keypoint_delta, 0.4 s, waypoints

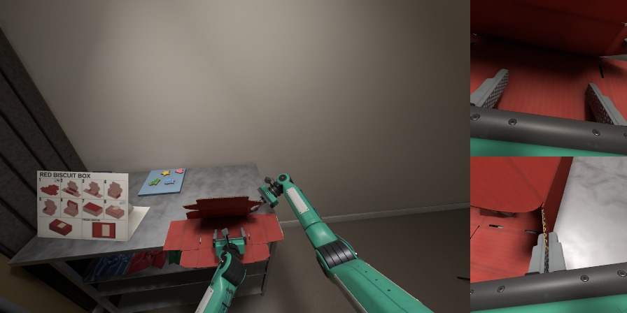R 89 636 541, -79 52 -32, -42 -7 91, 2. L -28 667 430, -8 42 90, 100 0 9, 108. Base. Camera 1545, 0 52 85, 100 0 0

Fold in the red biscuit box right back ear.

R496495500504506499506504489 L498515502499514495499511495 B500500500
